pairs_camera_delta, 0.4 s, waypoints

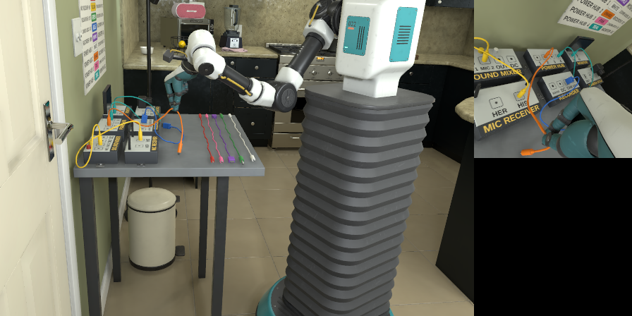R -193 -160 1335, -6 94 34, -69 -29 67, 0, tips 16 43 125, 16 52 126, 6 45 63, -10 43 56, -22 41 51. Base. Camera 1338, 6 -94 -34

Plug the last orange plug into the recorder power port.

position x=-10 y=+24 z=+69 rotation rx=-0.3 ry=+7.2 rz=+2.6 thumb thumb_x=+3 thumb_y=+30 thumb_z=-14 index index_x=+6 index_y=-31 index_z=-16 middle middle_x=+0 middle_y=+0 middle_z=+0 ring ring_x=+0 ring_y=+0 ring_z=+0 little little_x=+0 little_y=+0 little_z=+0 | base forward=+0 left=+0 turn_left=+0.0
